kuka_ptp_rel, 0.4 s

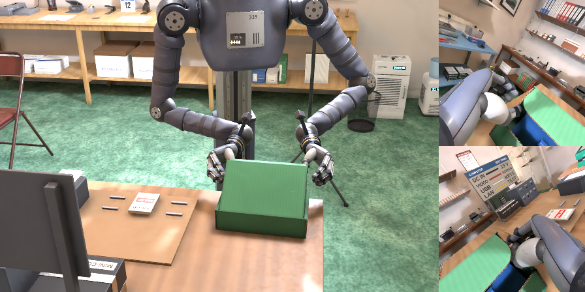R joints -6 13 -54 100 -79 -88 164, 428 -122 112, 95 5 -32, 11 -98 18, 1, tips 17 38 124, 23 55 127, 4 53 124, -12 57 121, -28 50 110. L joints 7 40 -62 106 -65 -53 172, 482 119 115, 71 -62 -33, -70 -69 -19, 17, tips 16 -31 124, 23 -66 127, 4 -61 124, -12 -64 121, -28 -61 110. Torso joints 858. Camera 1660 -312 836, -88 13 -45, 15 99 -2

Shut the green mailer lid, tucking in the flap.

R: PTP_REL {A1 0.01, A2 0.00, A3 0.02, A4 0.05, A5 0.04, A6 0.01, A7 -0.06}
R: GRIP(0.4)
L: PTP_REL {A1 -1.00, A2 7.91, A3 5.56, A4 9.22, A5 12.33, A6 6.11, A7 -14.68}
L: GRIP(47.5)
L: SET_thumb({thumb_x -0.7, thumb_y 8.2, thumb_z 0.2})
L: SET_index({index_x -0.6, index_y -5.9, index_z -0.7})
L: SET_middle({middle_x 0.0, middle_y -10.1, middle_z 0.7})
L: SET_ring({ring_x 0.0, ring_y -8.4, ring_z 0.1})
L: SET_little({little_x -0.2, little_y -10.9, little_z -0.2})
